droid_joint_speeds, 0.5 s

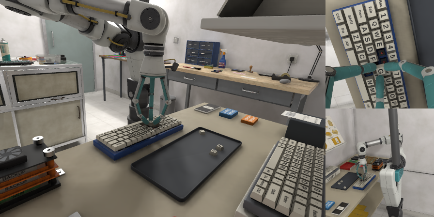R joints -26 107 29 118 -79 80 -98, 406 -337 57, 1 0 -100, 69 -72 0, 16, tips 0 -14 199, 13 8 199, -12 8 199. Torso joints 282. Base. Camera 801 -766 300, -60 73 -33, 76 65 7

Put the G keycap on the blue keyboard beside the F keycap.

[0.01, -0.01, -0.01, 0.02, 0.00, 0.01, 0.03, 0.93, 0.000, 0.000, 0.000, 0.000, 0.000, 0.000, 0.000, 0.000, 0.000, 0.000, 0.000, 0.000, 0.000]
